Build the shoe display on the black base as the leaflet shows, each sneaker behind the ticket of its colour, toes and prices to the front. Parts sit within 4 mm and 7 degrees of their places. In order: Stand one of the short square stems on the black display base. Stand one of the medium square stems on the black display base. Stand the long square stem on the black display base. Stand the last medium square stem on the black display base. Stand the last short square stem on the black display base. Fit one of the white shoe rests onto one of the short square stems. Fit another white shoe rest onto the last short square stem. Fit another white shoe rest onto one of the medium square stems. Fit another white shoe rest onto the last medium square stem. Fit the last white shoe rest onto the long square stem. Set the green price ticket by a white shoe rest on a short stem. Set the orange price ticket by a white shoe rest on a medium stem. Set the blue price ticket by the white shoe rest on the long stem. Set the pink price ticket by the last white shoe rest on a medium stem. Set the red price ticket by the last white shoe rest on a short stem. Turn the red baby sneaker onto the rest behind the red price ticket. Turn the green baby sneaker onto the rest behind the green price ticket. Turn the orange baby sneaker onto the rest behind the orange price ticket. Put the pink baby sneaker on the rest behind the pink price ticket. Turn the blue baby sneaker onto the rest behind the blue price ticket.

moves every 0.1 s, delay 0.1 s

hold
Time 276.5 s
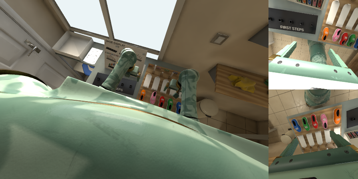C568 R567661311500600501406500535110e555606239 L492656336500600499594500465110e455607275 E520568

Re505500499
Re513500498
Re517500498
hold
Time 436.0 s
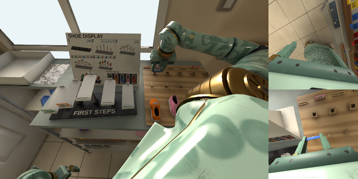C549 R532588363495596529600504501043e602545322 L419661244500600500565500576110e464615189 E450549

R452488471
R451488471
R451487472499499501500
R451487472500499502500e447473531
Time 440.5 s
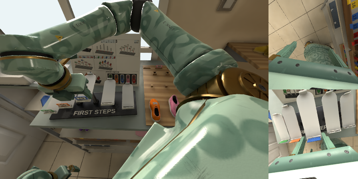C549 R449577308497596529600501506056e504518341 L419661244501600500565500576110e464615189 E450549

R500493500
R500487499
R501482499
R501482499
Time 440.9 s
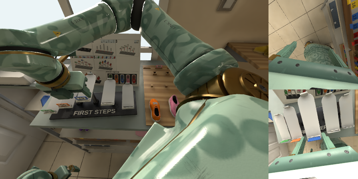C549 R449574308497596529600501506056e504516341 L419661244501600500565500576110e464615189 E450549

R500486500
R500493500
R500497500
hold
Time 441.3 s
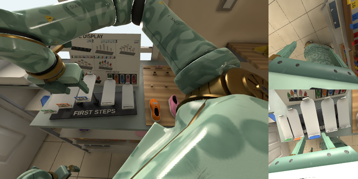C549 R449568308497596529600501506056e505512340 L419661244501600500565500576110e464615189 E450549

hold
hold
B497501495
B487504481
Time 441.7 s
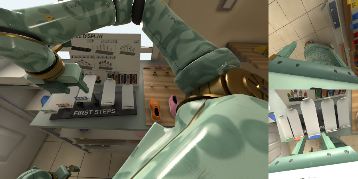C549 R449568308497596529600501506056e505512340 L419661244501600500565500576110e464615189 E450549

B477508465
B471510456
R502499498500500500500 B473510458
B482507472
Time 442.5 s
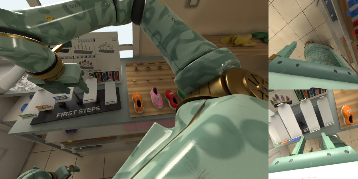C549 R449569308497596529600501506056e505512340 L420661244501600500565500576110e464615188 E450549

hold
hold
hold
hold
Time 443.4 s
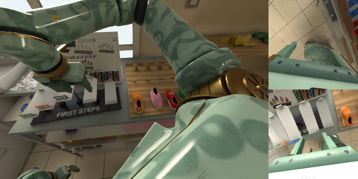C549 R451569311497596529600501506062e508513342 L419661244501600500565500576110e464615189 E450549

R537512538
R537512538
R538512538
R539512537500499499500
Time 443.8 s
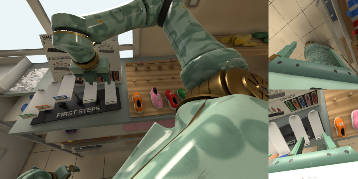C549 R466575327497596529600501507062e529518350 L419661244501600500565500576110e464615189 E450549

R540512537
R539512537
R538512538
R537513540500499499500
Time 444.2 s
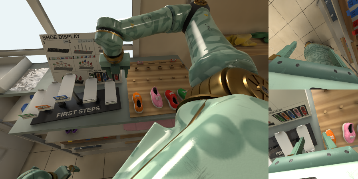C549 R483580343497596528600501508062e553524351 L419661244501600500565500576110e464615189 E450549

R532513543
R526513547
R519513550
R514512552500500500500
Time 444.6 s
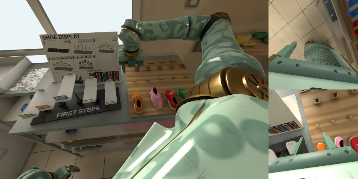C549 R497586361497596527600500509062e571531346 L419661244501600500565500576110e464615189 E450549

R513512553500499500500
R513512553
R512512553e494499503
R512511553e490498504
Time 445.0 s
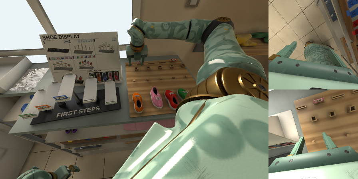C549 R503592384497596526599500510062e573533346 L419661244501600500565500576110e464615189 E450549

R512511553501499500500e487500505
R512512551e483501506
R511512547
R509511540
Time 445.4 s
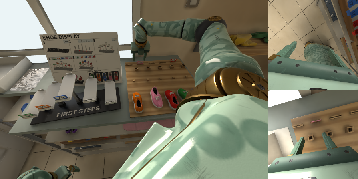C549 R509597406497597526599500511062e567533348 L419661244500600500565500576110e464615189 E450549

R505511525
R502511511
R499507503
hold
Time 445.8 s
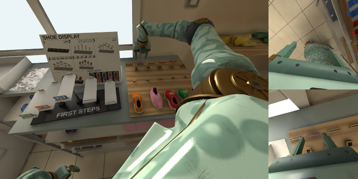C549 R512603418497596526599500511062e561535350 L419661244501600500565500576110e464615189 E450549

R499499500
hold
hold
R500504500
R500510500
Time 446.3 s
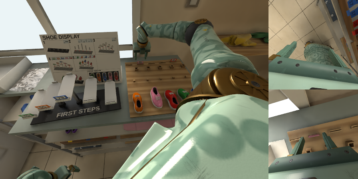C549 R512604418497596527599500511062e560535350 L419661244501600500565500576110e464615189 E450549

R500516500
R500519500
R500516499
R500509499
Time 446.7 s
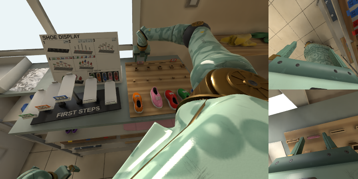C549 R512610418497596527599500511062e559538351 L419661244501600500565500576110e464615189 E450549

R500503500
R500501500
hold
R501500499500500500460
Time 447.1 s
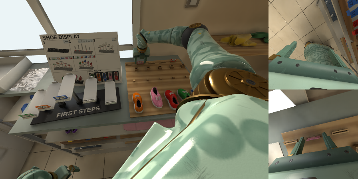C549 R511613418497596527599500511062e558539351 L419661244501600500565500576110e464615189 E450549

R501499499500500500460
R500499500500500500460
R500499500500500500490
R500498500500500500490
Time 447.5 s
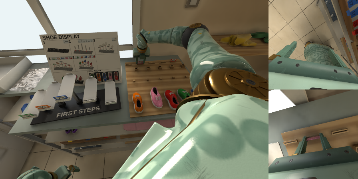C549 R512613418497596527599500511043e558539351 L419661244501600500565500576110e464615189 E450549

R500491499501500500490
R500483497
R497477487
R493475475
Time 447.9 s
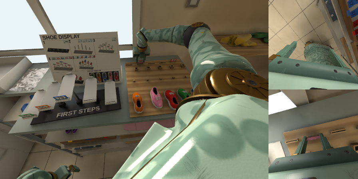C549 R512609418497596528599500511043e560537350 L419661244501600500565500576110e464615189 E450549

R489479462499499501500
R487484453
R487487450499499501500
R487488449499499501500
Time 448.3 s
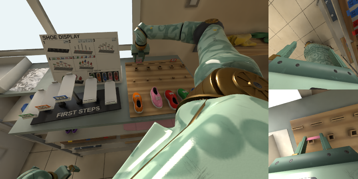C549 R507600403495596528599501512043e569535348 L419661244501600500565500576110e464615189 E450549

R486488449500499501500
R486488449500499501500
R487488449499499502500
R487488449e502494500
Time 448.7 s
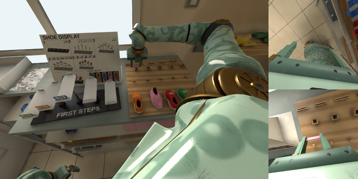C549 R501595382493596529599503513043e574534345 L419661244501600500565500576110e464615189 E450549

R485488450499498501500
R483488450
R478488452499499501500
R472487455499499501500
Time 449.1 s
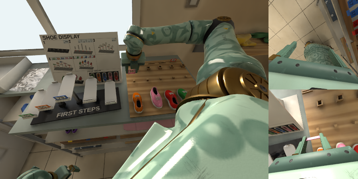C549 R495590360491595528599505515043e572532346 L419661244501600500565500576110e464615189 E450549

R467488459499498501500e461485512
R464488461
R463487463500499502500
R463487462500499502500
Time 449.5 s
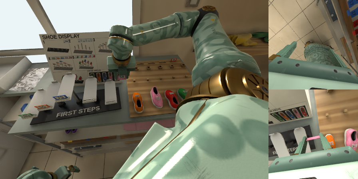C549 R482584343489595528598506517043e556526350 L420661244501600500565500576110e464615189 E450549

R463488462500498502500
R463489462
R464491462499499502500
R465494461499499502500
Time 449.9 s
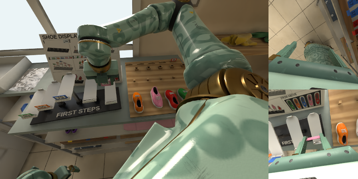C549 R468579329487595529598508519043e533520351 L420661244500600500565500576110e464615189 E450549

R469499465500498502500
R474504471
R484507482
R493509492
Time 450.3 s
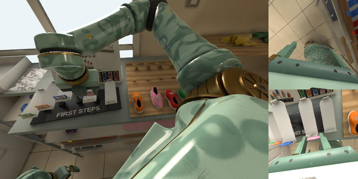C549 R453578312485595528597510520043e514519346 L420661244501600500565500576110e464615189 E450549

R499507498
hold
hold
hold
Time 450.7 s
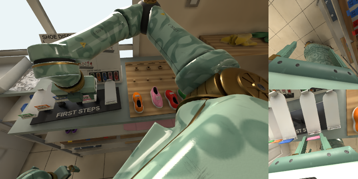C549 R451581310484595528597510520043e511521345 L420661244501600500565500576110e464615189 E450549

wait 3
R501499500e501495499
Re502496500
hold
hold
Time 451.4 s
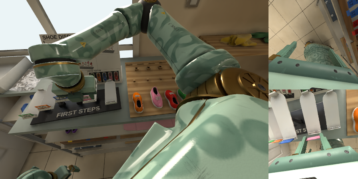C549 R451581310484595528597510521043e511520345 L419661244501600500565500576110e464614189 E450549

hold
R499503505500500502500
R499506509500501503500
R500507507499501503500
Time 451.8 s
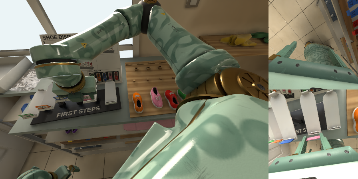C549 R450582311483594528597511521043e511521346 L419661244501600500565500576110e464615189 E450549

R500505502
R500504500
R501504499
R502503500501500499500
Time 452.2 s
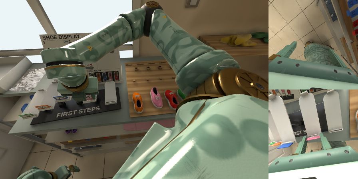C549 R450584313481594527597514520043e513524347 L419661244501600500565500576110e464615189 E450549

R502502501501500498500
R501502501501500494500
R499503500502500490500
R498503500502500491500
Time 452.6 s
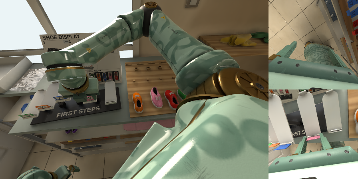C549 R451586313483594528597512520043e512523346 L419661244501600500565500576110e464615189 E450549

R498502500501500495500
R499501501500500498500
hold
hold
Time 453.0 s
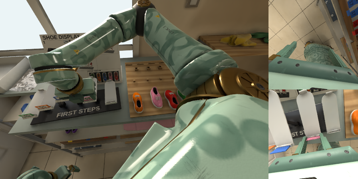C549 R450587313494595530598500520043e507522344 L419661244501600500565500576110e464615189 E450549

hold
R501500500500500500514
R501500500500500500513
hold
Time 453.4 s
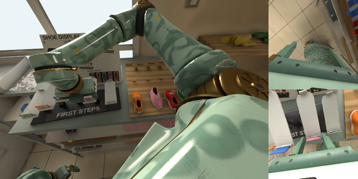C549 R450587314494595530598500520057e507522344 L419661244501600500565500576110e464615189 E450549

hold
R500494499
R500485499
R504479503500500500506
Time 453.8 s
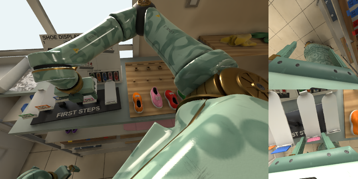C549 R450586313494595530598500520056e507522344 L419661244501600500565500576110e464615189 E450549

R511477510
R522484519500501500500
R533495529
R540504535500501499500
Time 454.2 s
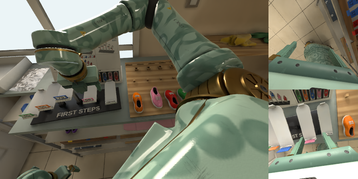C549 R457578319494595530598501519062e515517346 L419661244501600500565500576110e464615189 E450549

R542507536500501499500
R542507536
R542507536500501500500
R543508536
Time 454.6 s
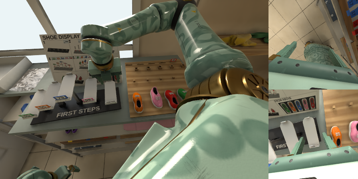C549 R474581335494595529598500518062e539520351 L419661244501600500565500576110e464615189 E450549

R543508537500501499500
R542507537
R542507536500501499500
R542508536
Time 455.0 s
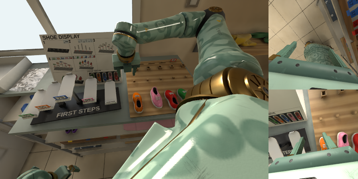C549 R492584351495596529599500517062e564527349 L419661244501600500565500576110e464615189 E450549

R542508537500501500500
R542508537
R543507537501502499500
R543507537
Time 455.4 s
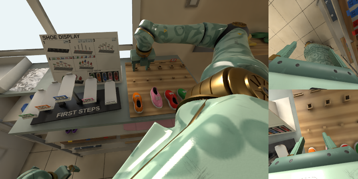C549 R511588366495596528599501516062e583535340 L419661244501600500565500576110e464615189 E450549

R542507537e523514480
R542508538500501500500e519514483
R542508537e514511486
R542507537e510506490
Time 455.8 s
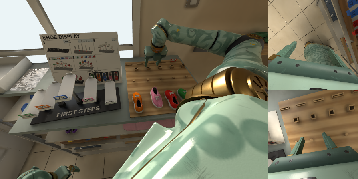C549 R529591382495596528599501515062e594541332 L419661244501600500565500576110e464615189 E450549

R542507537500501499500e506505493
R542507537
R542507537501501500500
R542507536501502500500
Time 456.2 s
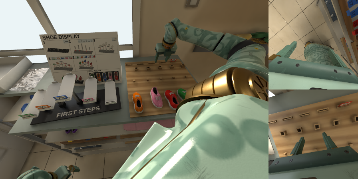C549 R547595398496596527599501514062e597543328 L419661244501600500565500576110e464615189 E450549

R542506537
R542506538
R542507537500501499500
R539507535
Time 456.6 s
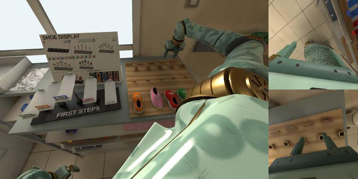C549 R565598413496596526599501512062e595542331 L419661244501600500565500576110e464615189 E450549

R535507532
R526508524
R514510514
R505508506
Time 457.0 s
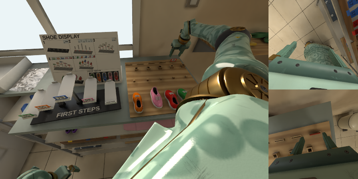C549 R578602425496597526599501512062e586538338 L419661244500600500565500576110e464615189 E450549

R502503502501501499500
hold
hold
hold
hold
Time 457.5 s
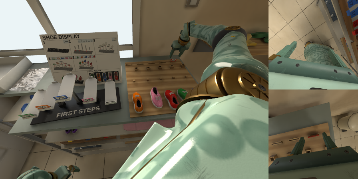C549 R579604426497596527599500511062e584538340 L419661244501600500565500576110e464615189 E450549

R499504500
R499510500
R499515499
R500518499
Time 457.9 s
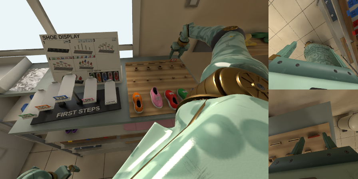C549 R579607426497596527599500511062e583538340 L419661244501600500565500576110e464615189 E450549

R500515500
R500509500
hold
hold
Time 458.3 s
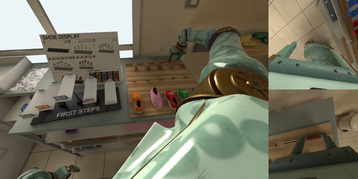C549 R579613426497596527599500511062e581539341 L419661244501600500565500576110e464615189 E450549

hold
R500500500500500500460
R500500500500500500460
R500499500500500500460
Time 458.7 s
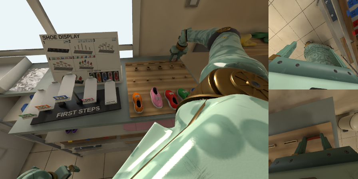C549 R578613426497596527599500511043e581539342 L419661244501600500565500576110e464615189 E450549

R500499499500500500490
R500498499500500500490
R500491500500500500490
R498484498
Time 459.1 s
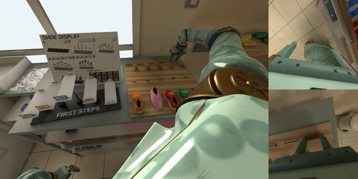C549 R579612426497596527599500511043e581539341 L419661244501600500565500576110e464615189 E450549

R490480489500500501500
R481479480
R472484471500499501500
R465490465500499501500
